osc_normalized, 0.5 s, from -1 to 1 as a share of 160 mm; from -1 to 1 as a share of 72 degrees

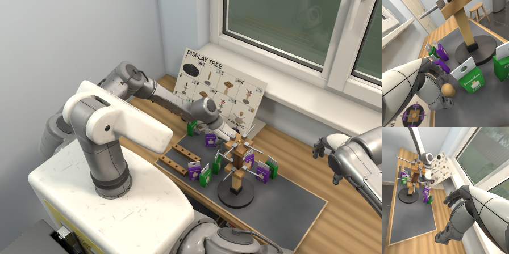R 568 -243 353, 0 0 -100, 64 77 0, 82, tips 11 2 134, 26 99 135, 7 100 135, -11 43 71. L 652 146 41, 1 1 -100, -24 97 0, 48, tips 13 -19 134, 26 -83 135, 7 -83 135, -11 -43 71. Base. Camera -141 -380 1192, 51 47 -72, 63 -77 -5

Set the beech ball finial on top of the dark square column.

[0.000, 0.000, 0.000, 0.000, 0.000, 0.000, -0.57, 0.000, 0.000, 0.000, 0.000, 0.000, 0.000, 0.000, 0.000, 0.000, 0.000, 0.000, 0.000, -0.001, 0.003, -0.006, 0.000, 0.000, 0.000, 0.29, 0.009, -0.045, 0.000, -0.001, 0.028, 0.000, 0.000, 0.040, 0.000, 0.000, 0.000, 0.000, 0.000, 0.000, 0.000]
